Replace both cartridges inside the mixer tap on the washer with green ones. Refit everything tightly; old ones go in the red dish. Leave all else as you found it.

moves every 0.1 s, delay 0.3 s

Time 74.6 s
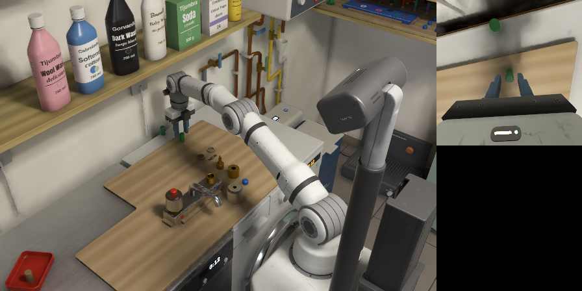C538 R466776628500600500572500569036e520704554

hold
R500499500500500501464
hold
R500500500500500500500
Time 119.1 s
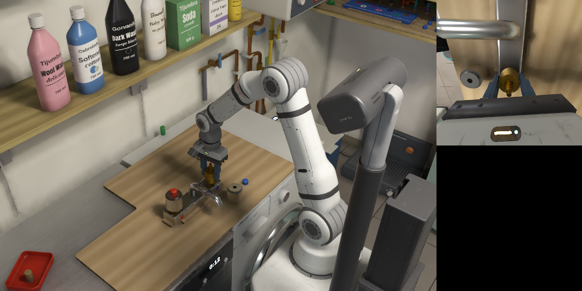C538 R496769557500600500420500560041e544647509

R500500500500554499500
R500500500500554499500
R500500500500554499500
R500500500500554499500
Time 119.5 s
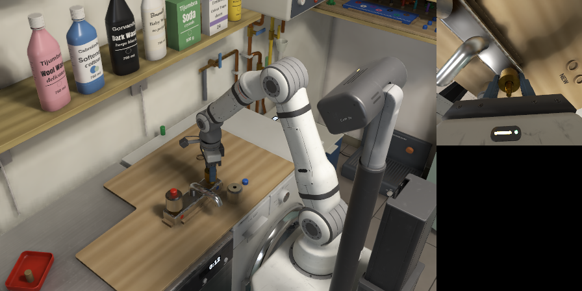C538 R496769558499600500482500598041e545647509

R500500500500554499500
R500500500500554499500
R500500500500554499500
R500500500500554499500
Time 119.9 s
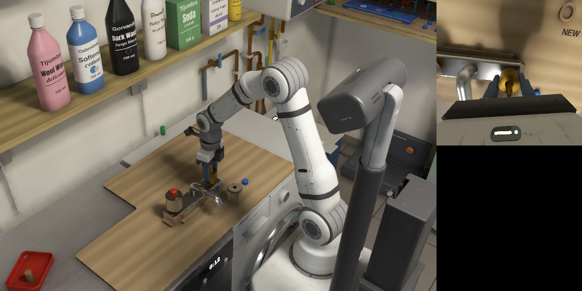C538 R496769558499600500555501584041e545647509

R500500500500554499500
R500500500500554499500
R500500499500554499500
R500500499500554499500
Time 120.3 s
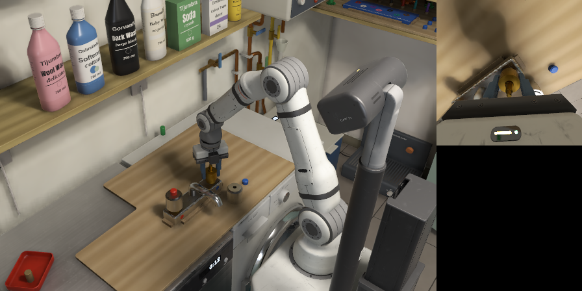C538 R496769558499600500597501524041e545647509

R500500499500555499500
R500500499499555499500
R500500500499554499500
R500500500499554499500
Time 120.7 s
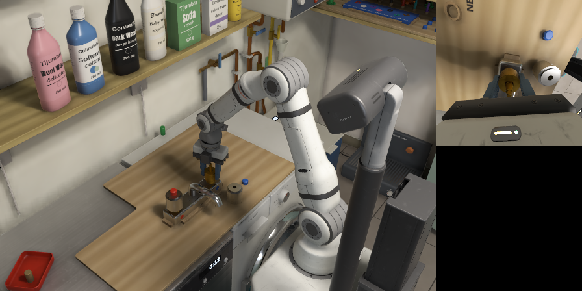C538 R496769558499600501587501451041e545647509

R500500500499550499500
R500500500499540499500
R500500500499529499500
R500500500499521499500
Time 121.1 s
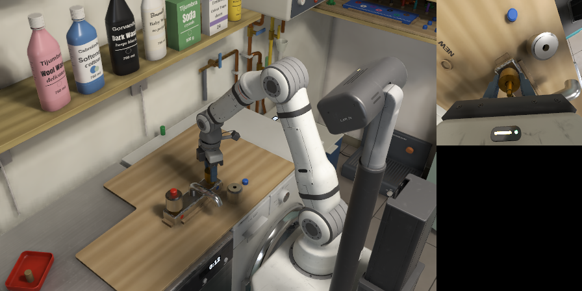C538 R496769558499600501529501404041e545647509

R500500500499515499500
hold
hold
hold
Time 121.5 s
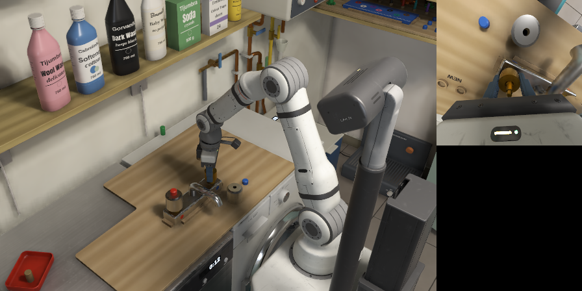C538 R496769558500600501485501401041e544647509

R500500500499502500513
hold
hold
hold
R500498500
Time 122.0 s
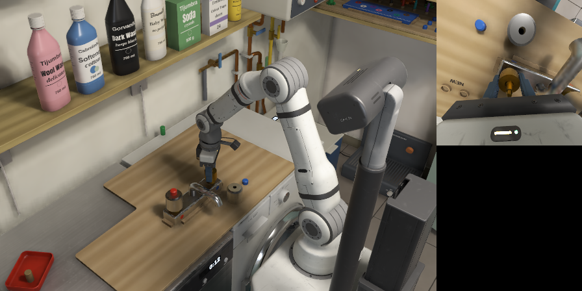C538 R496769558500600501479500402041e544647509

R500492500
R500484500
R500476499
R500471500
